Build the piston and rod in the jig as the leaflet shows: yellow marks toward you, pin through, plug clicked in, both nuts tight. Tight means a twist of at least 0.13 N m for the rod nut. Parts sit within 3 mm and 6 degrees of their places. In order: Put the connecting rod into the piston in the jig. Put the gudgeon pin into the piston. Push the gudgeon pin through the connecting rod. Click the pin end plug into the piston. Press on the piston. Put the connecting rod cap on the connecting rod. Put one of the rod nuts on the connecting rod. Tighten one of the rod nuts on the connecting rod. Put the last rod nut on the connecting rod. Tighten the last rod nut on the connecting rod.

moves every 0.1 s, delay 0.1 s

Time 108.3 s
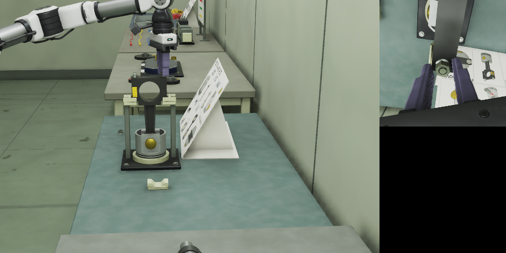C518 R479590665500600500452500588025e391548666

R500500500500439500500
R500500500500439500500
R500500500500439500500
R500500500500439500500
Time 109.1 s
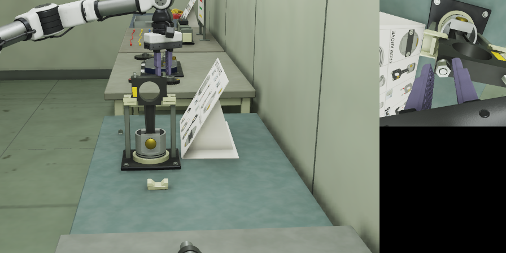C518 R479590665499600500420499440025e390546666

R500500500500439499500
R500500500500439500500
R500500500500439500500
R500500499500439500500
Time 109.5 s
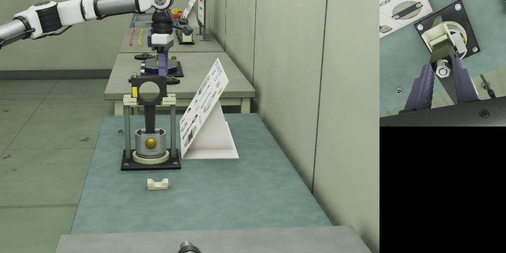C518 R478590665499600500494500400025e390545666

R500500500500439500500
R500500500500439500500
R500499500500439500500
R500499500500439500500
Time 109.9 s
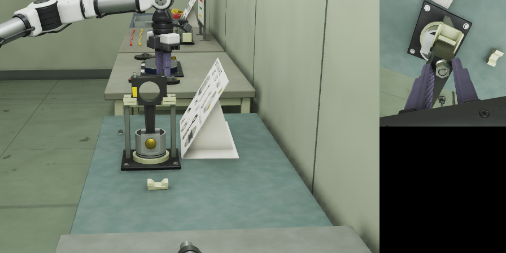C518 R479590665499600500580501440025e390542665

R500500500500439500500
R500500500500440500500
R500500500500439500500e499496499
R500500500500439500500
